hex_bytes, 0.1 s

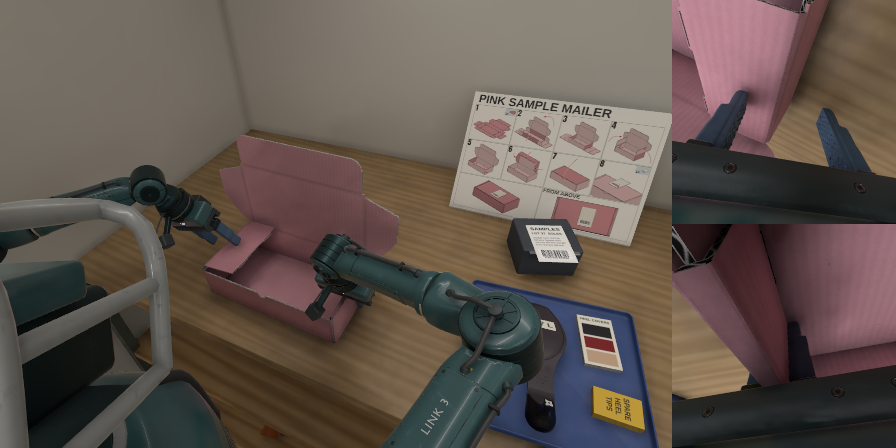R 0 676 551, 17 94 31, -88 1 47, 9. L -296 603 683, 43 88 20, -84 31 45, 70. Base. Camera 695, -4 64 76, 100 6 0

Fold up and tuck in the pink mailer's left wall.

800800800800800800FFF7F97D68168008008005DC800800800
